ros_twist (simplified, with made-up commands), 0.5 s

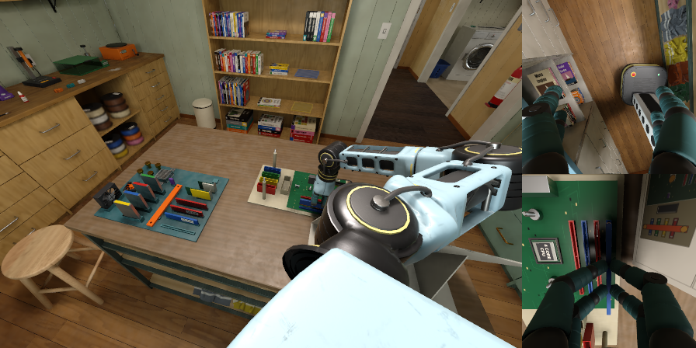R 185 -560 74, 0 1 -100, -33 94 0, 0, tips 19 -8 130, 19 8 131, -19 7 131, -19 -8 131. L 299 357 232, 0 0 -100, 0 -100 0, 112, tips 19 66 131, 19 -66 131, -19 -66 131, -19 66 131. Base. Head -55 44. Camera 97 -68 658, 41 -59 -70, -82 -57 0

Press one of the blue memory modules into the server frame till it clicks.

right_twist: {linear: {x: 0.001, y: 0.002, z: -0.002}, angular: {x: 0.00, y: 0.00, z: 0.00}}
right_gripper: {position: 0.000}
right_thumb: {thumb_x: 0.000, thumb_y: 0.000, thumb_z: 0.000}
right_index: {index_x: 0.000, index_y: 0.000, index_z: 0.000}
right_middle: {middle_x: 0.000, middle_y: 0.000, middle_z: 0.000}
right_ring: {ring_x: 0.000, ring_y: 0.000, ring_z: 0.000}
left_twist: {linear: {x: 0.001, y: -0.001, z: 0.000}, angular: {x: 0.00, y: 0.00, z: 0.00}}
left_gripper: {position: 0.112}
left_thumb: {thumb_x: 0.000, thumb_y: 0.000, thumb_z: 0.000}
left_index: {index_x: 0.000, index_y: 0.000, index_z: 0.000}
left_middle: {middle_x: 0.000, middle_y: 0.000, middle_z: 0.000}
left_ring: {ring_x: 0.000, ring_y: 0.000, ring_z: 0.000}
cmd_vel: {linear: {x: 0.000, y: 0.000}, angular: {z: 0.000}}
head: {pan: 0.00, tilt: 0.00}
